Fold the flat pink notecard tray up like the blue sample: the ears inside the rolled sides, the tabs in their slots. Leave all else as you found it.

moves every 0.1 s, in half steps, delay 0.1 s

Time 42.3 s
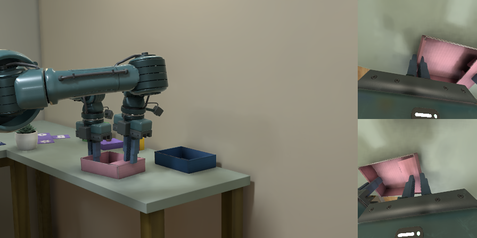C511 R465607665490599509576513436016e483538587 L436616688500600500577500436006e368551718

hold
hold
R500502500500500500480
hold
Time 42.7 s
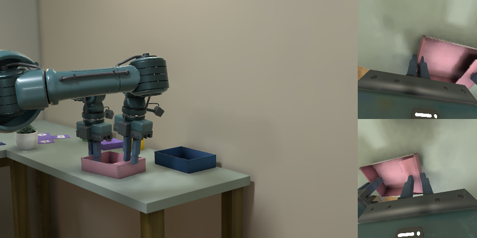C511 R465607666492599509576512436018e482538588 L436616688500600500577500436006e368551718

hold
hold
R499500502
hold
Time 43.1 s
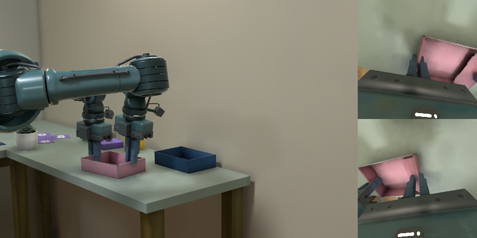C511 R465607665492599508576511436008e482537587 L436616688500600501577501436006e368551718

hold
hold
hold
hold
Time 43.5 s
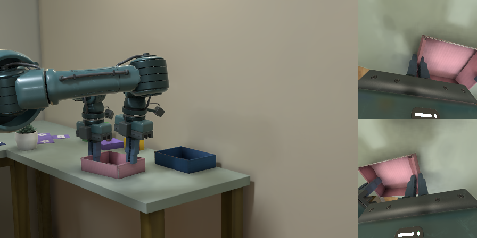C511 R465607665492599508576511436007e482537587 L435616688500600501577501436006e368551718

hold
hold
hold
hold
